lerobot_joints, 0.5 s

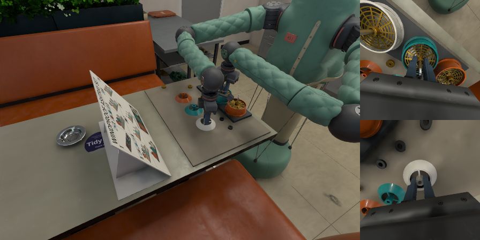R joints 80 25 -85 96 81 -91 101, 784 16 790, 0 0 -100, 51 86 0, 17. L joints 78 24 -83 118 81 -97 107, 596 -71 825, 0 0 -100, -25 97 0, 16. Torso joints 644. Base. Camera 1242 450 1351, -43 -60 -68, -82 57 1
{"right_j1.pos": 80.1, "right_j2.pos": 25.3, "right_j3.pos": -85.2, "right_j4.pos": 95.8, "right_j5.pos": 80.7, "right_j6.pos": -91.3, "right_j7.pos": 101.0, "right_grip.pos": 16, "left_j1.pos": 78.1, "left_j2.pos": 23.7, "left_j3.pos": -82.7, "left_j4.pos": 117.5, "left_j5.pos": 81.0, "left_j6.pos": -97.2, "left_j7.pos": 106.9, "left_grip.pos": 15, "t1.pos": 643.8, "forward.pos": 0.0, "left.pos": 0.0, "turn_left.pos": 0.0}

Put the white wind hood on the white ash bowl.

{"right_j1.pos": 80.1, "right_j2.pos": 25.3, "right_j3.pos": -85.1, "right_j4.pos": 95.9, "right_j5.pos": 80.7, "right_j6.pos": -91.5, "right_j7.pos": 101.0, "right_grip.pos": 0, "left_j1.pos": 78.9, "left_j2.pos": 23.5, "left_j3.pos": -81.8, "left_j4.pos": 117.7, "left_j5.pos": 82.2, "left_j6.pos": -97.9, "left_j7.pos": 107.2, "left_grip.pos": 31, "t1.pos": 643.8, "forward.pos": 0.0, "left.pos": 0.0, "turn_left.pos": 0.0}
